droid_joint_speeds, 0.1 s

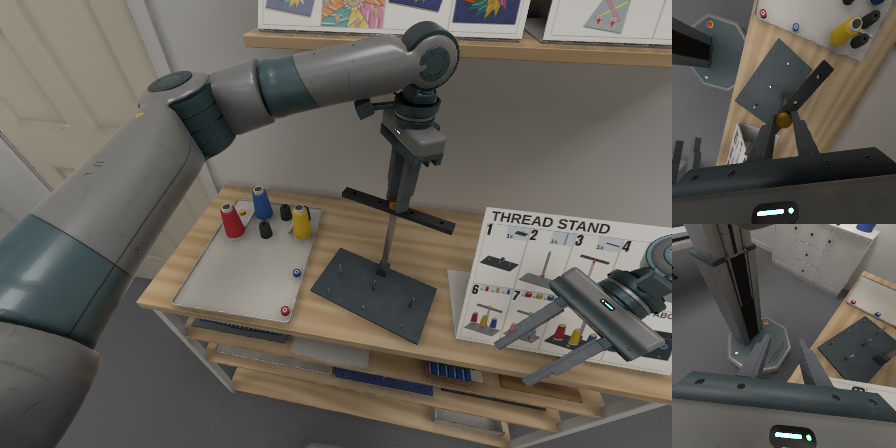R joints 95 80 -114 125 -48 65 -91, 331 -270 146, -35 69 -64, 89 45 0, 49. L joints 94 6 -80 87 94 -101 -164, 582 -72 260, 0 0 -100, 91 42 0, 29. Torso joints 743. Base. Head 6 45. Camera 135 6 631, 70 7 -71, 10 -99 0

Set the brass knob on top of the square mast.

[0.00, 0.01, 0.00, 0.01, -0.01, 0.00, 0.01, 0.62, 0.00, 0.00, 0.01, 0.01, 0.00, 0.00, 0.00, 0.66, 0.000, 0.000, 0.000, 0.00, 0.00, 0.00]
